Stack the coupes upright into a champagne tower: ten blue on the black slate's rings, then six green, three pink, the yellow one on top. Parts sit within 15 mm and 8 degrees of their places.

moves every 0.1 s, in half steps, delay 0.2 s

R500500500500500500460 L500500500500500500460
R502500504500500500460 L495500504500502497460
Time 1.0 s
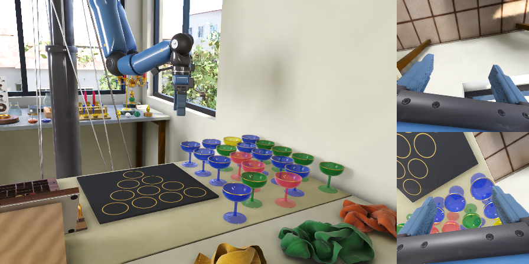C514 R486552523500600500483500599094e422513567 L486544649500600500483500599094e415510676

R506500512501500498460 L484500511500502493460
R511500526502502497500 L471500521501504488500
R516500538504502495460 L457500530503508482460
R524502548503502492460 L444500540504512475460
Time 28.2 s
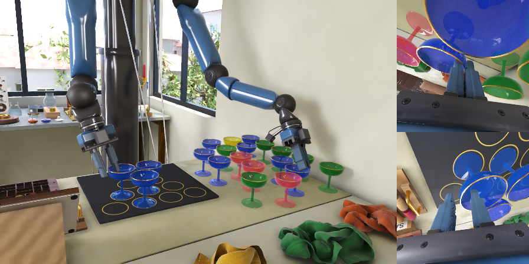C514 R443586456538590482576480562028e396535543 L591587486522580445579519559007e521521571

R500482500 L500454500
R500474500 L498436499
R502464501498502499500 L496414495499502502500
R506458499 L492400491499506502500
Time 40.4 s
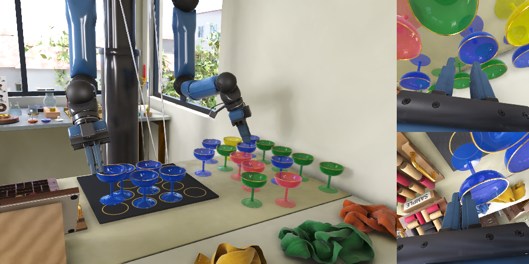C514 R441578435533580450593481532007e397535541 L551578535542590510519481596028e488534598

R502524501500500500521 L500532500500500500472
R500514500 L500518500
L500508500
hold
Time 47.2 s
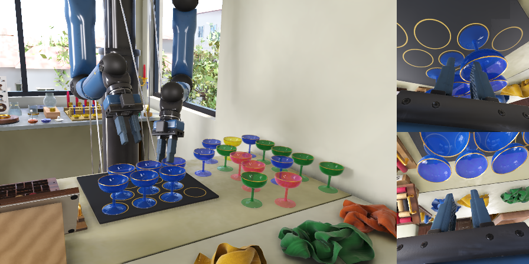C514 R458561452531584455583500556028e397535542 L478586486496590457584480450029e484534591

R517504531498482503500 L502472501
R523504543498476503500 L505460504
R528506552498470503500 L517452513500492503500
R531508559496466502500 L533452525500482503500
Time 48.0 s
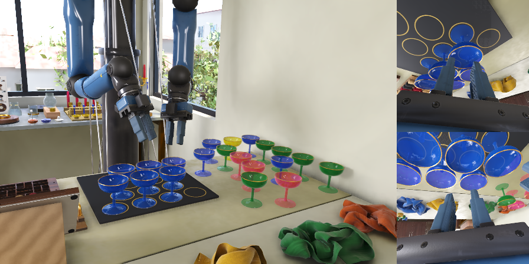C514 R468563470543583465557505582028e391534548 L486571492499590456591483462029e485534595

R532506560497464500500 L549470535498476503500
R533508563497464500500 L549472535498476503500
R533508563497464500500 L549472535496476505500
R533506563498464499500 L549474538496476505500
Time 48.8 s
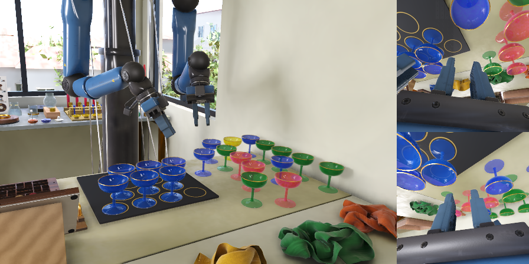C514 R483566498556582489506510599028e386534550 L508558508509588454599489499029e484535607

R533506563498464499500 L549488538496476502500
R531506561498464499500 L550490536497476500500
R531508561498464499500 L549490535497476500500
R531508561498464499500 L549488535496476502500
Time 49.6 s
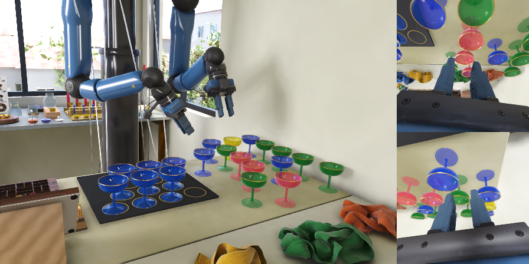C514 R496570524555582516456512589028e390534545 L529553524522587455594493533029e479534614

R529506560498466499500 L549486538494476501500
R531508561497464498500 L548486536496476499500
R531506561498464496500 L549484535497476500500
R529506560498466496500 L547484534496476502500
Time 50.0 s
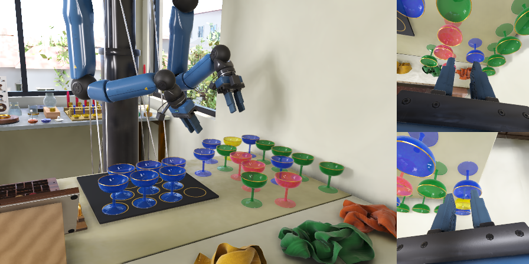C514 R504572540549582530431515571028e397535542 L541550533530585457585496553029e477534614

R524506551498470496500 L540488530496480502500
R520504540500476497500 L532490524497484500500
R513502525500484497500 L521492516497490500500
R506500515501492498500 L511496508497494500500
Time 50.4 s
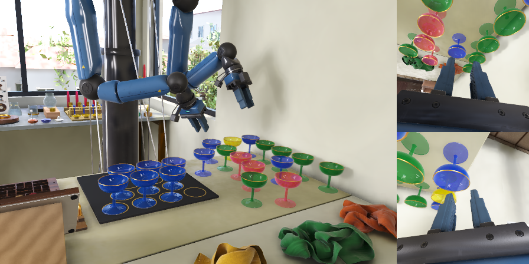C514 R510573552543581540417518552028e405534541 L551547540536584460575499566029e477534611

R502500507500496500500 L505498504
hold
hold
R500512503 L500500500
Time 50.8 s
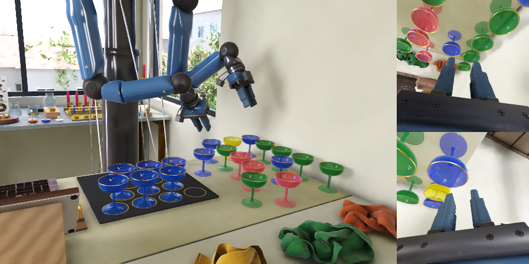C514 R511574555541581543414519547028e408534541 L553546542537584460573500569029e477534610

R502528507
R504542505
R502548504501500498500
R499542502
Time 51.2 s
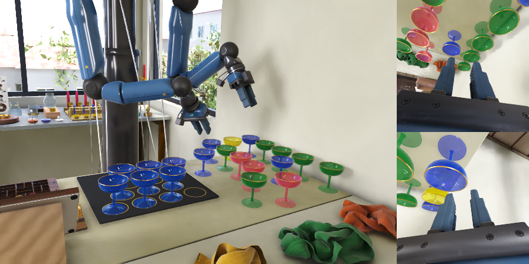C514 R511578556541581543414519547028e408534541 L553546542537584460573500569029e477534610

R498534499500500500472
R500520500
hold
R500500500
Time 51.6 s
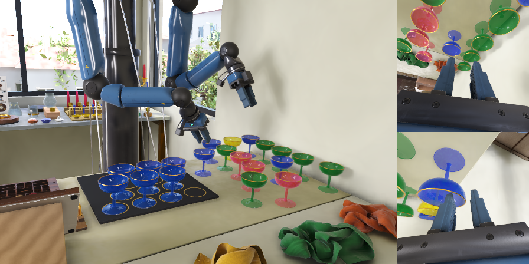C514 R512587556541580543414519547028e408534541 L553546542537584460573500569029e477534610

hold
hold
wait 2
R500490500 L500504503501498498500
R496478499500502500500 L502508507503494500500
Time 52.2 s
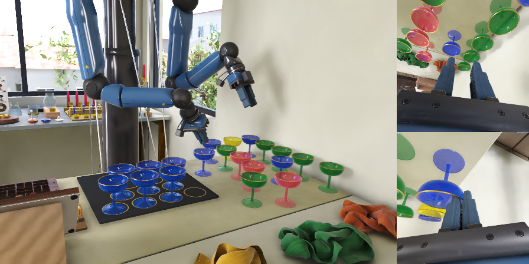C514 R512587556541580543414519547007e408534541 L553546542537584460573500569029e477534610

R485472493500510500500 L503512512506492499500
R473470487500520500500 L504518518507490498500
R460472480498528499500 L503524522507486498500
R449476474498534499500 L503526525507484500500
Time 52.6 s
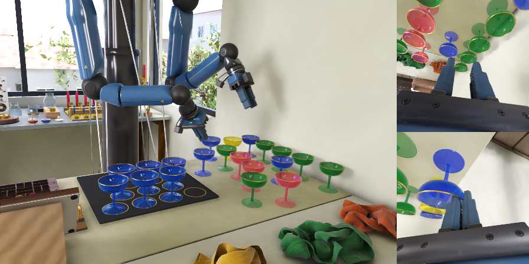C514 R510583555542580542415519550007e406534541 L554548543539585464570498571029e476534611

R446478472501536498500 L505528526507484500500
R447482470501538498500 L507528528507484500500
R449486468500538500500 L508530526507484500500
R450488467500536500500 L506528525507484500500
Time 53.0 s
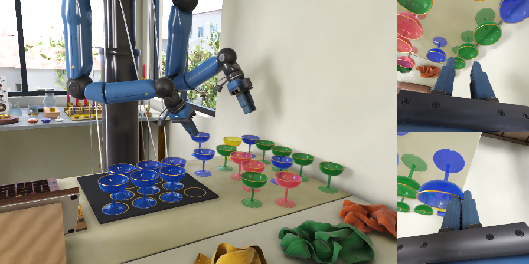C514 R500578550551580530430519569007e390534543 L554553548543586473562494579029e474533613

R452488464500536500500 L505528526506484502500
R451490462500536500500 L505528526506484502500
R453492459500536500500 L505528526508482503500
R458494456500538500500 L505528526508484503500
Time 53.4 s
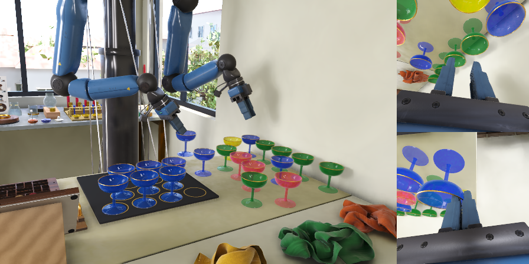C514 R488575542558580514453519586007e375532545 L556560554545588483552490585029e472533615

R462498451500538500500 L508528526506484502500
R463500446498538499500 L506526525506484502500
R464502442497536500500 L505526526508484503500
R466504439499536502500 L506524525508484503500
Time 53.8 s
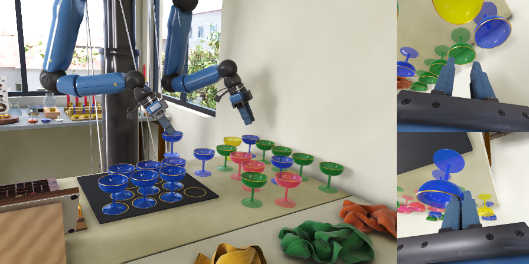C514 R480574534559580500476518595007e365529548 L557566559545589492542487590029e472533615

R468504440500538500500 L504522521506486502500
R465504440500538500500 L503516515506490502500
R462502444500536500500 L502510511504494501500
R463500446498536499500 L501506506503496500500
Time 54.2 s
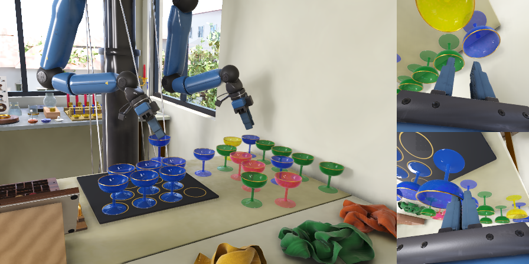C514 R471575519556581481507519598007e361527552 L559572565543590503530483594029e473533614

R463500446497538500500
R461500445499538502500
R464500445500538500500
R466500446500536500500 L502500501
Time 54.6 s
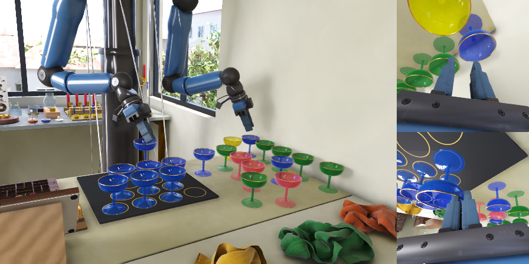C514 R463575507548580465535519592007e360526557 L559574567543590506527481594029e473533614

R474500452499530502500
R480502460499524502500
R488502473500518500500
R492500484500510500500
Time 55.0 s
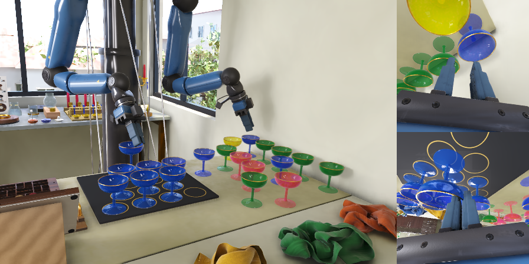C514 R455575495537581454558519580007e363527560 L559574567543590506527481594029e473533613

R498498493
hold
hold
R502508497 L503512500
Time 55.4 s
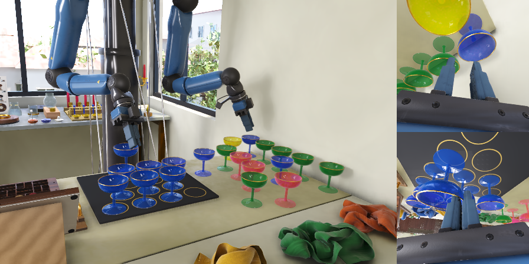C514 R454576491533581451564519574007e366527561 L559574567543590506527481594029e473533613

R506518492497500500500 L506528499
R507528490 L507542500
R506534492 L504548501
R501530496 L503542500
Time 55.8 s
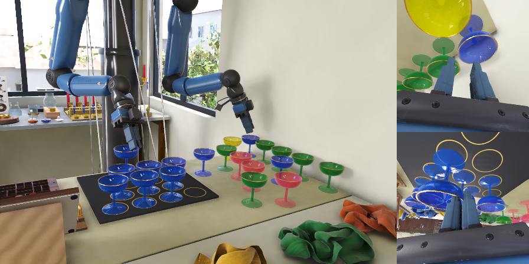C514 R454578490533580451564519574007e367528560 L560577567543590506527481594029e473533613

R498524499500500500521 L500532500500500500472
R499514502 L500518500
L500508500
R500500500 L500502500
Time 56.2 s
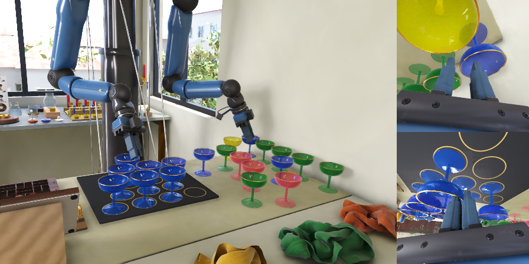C514 R455585488533580450564519574007e368528560 L560586567542590507527481594029e473533613

hold
hold
hold
hold
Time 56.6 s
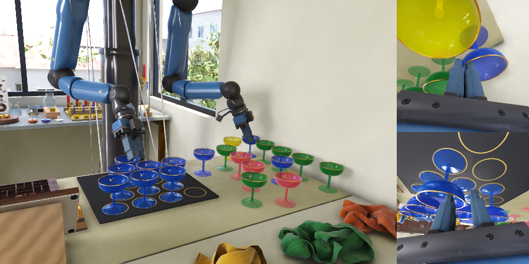C514 R455585488533580450564519574028e368528560 L560587567543590506527481594007e473533613

hold
R500496500 L500490500
R500490500 L500476500
R499480502 L500456500
R500470500501502498500 L497436500500502500500
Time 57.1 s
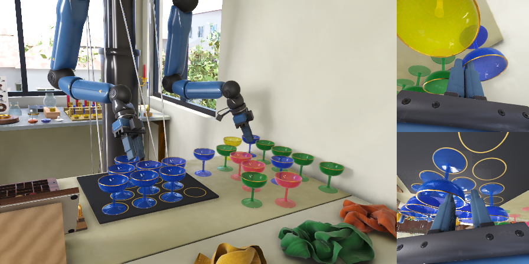C514 R455585488533580450564519574028e368528560 L560586567542590506527481594006e473533613

R500462493 L491414498500508500500
R501456486501502498500 L485402496500514500500
R501458476504506498500 L475408493500522500500
R503464467505508496500 L464424490501530498500
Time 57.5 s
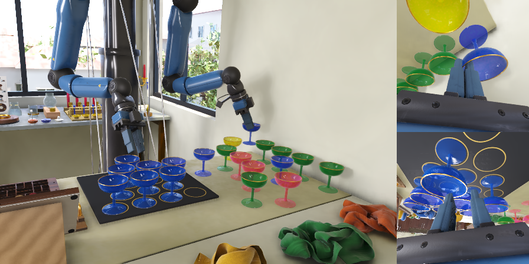C514 R455578488533580451565518574028e368528560 L559570567542590504531481593006e473533613

R505468461505508496500 L458448488501536498500
R504472458505508496500 L454470485500536500500
R503474457505510496500 L451486482500536500500
R504476455505510496500 L450494480500536500500
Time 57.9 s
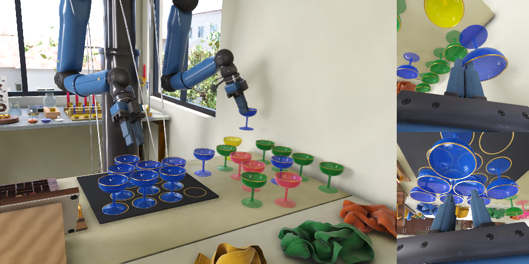C514 R456570480533581452569514571028e375530560 L551556564543590494552481583006e471533616

R505480454505510496500 L445500476500536500500
R504484452505510496500 L442504471500536500500
R502486451504510498500 L437504464500538500500
R504488452505510496500 L433502459500538500500
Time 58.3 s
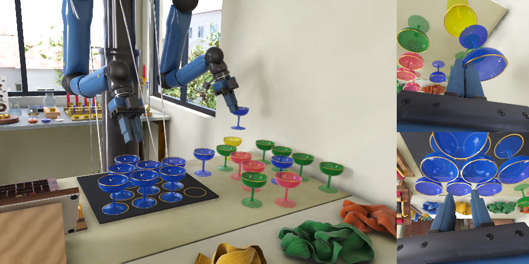C514 R457565470531583453575509566028e384533555 L539555559539590483573481566006e466530624

R504488452504510495500 L427502454500536500500
R502488454504508495500 L423502449500536500500
R503490460505508496500 L421500442500536500500
R503492467505506496500 L415500437499536502500
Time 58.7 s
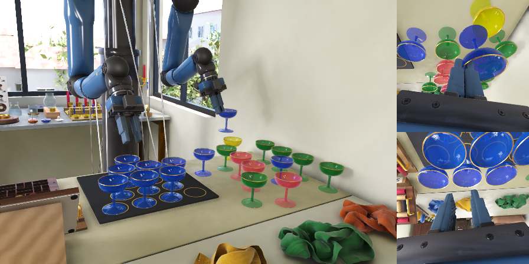C514 R458562459531583453580504560028e392534548 L523556550533590473588480543006e469528633

R501494478502504497500 L413502436499536502500
R501498488 L414504434500538500500
R501498496501502498500 L415506437500538500500
L418508440500536500500
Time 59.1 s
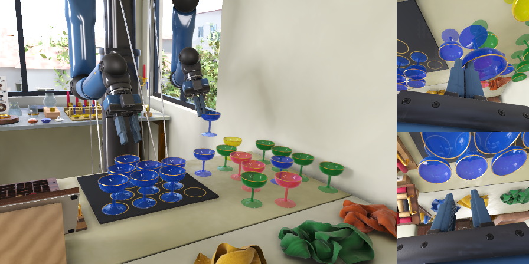C514 R458561453531584455582501557028e396535543 L505556536524590464597481516006e480530633

L422512443499536502500
L427518447499536502500
L431522452500536500500
L436524456500536500500
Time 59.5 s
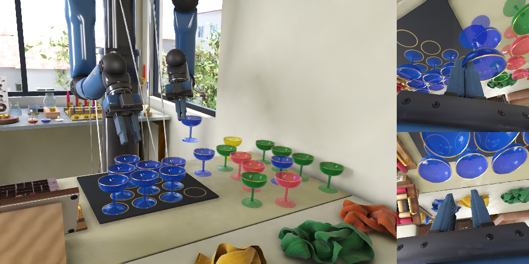C514 R458561452531584455583500556028e397535542 L487559523513590459598481489006e487532624

R500500500 L440528457500536500500
L444532455500536500500
L445536453500538500500
L448538453500536500500
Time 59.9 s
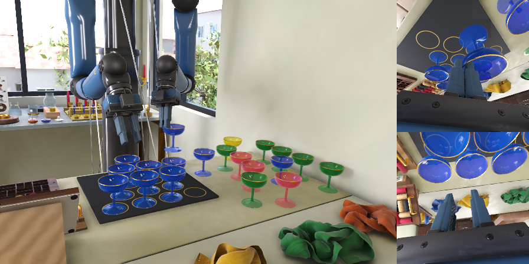C514 R458561452531584455583500556028e397535542 L473566514501590457591481462006e487534615

L458534456499530502500
L469528461499524502500
L481518473500516500500
L489510484500508500500
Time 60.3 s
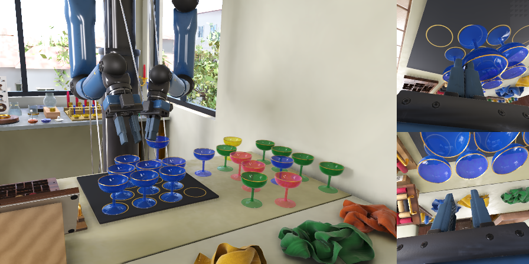C514 R458561452531584455583500556028e397535542 L462574504490590458578481441006e486535606

L495502494498504499500
hold
hold
hold
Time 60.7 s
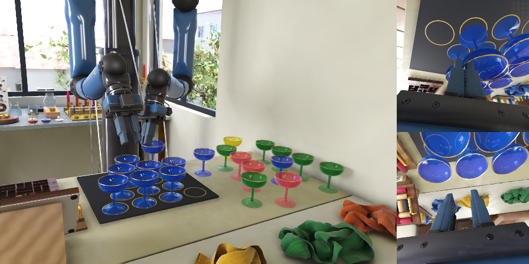C514 R458561452531584455583500556028e397535542 L460576501488590459574481436006e485535602

L501508496
L500520490
L501528488
L502534491
